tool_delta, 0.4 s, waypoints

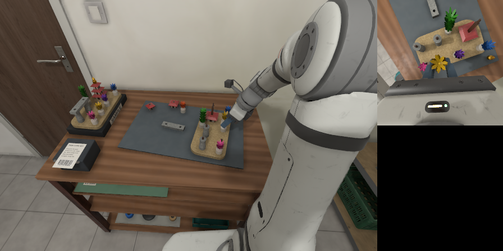R 149 505 523, -36 91 20, 50 1 86, 26. Camera 651, 0 71 71, 100 0 0

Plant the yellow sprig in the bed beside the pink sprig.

R466500569500499500474
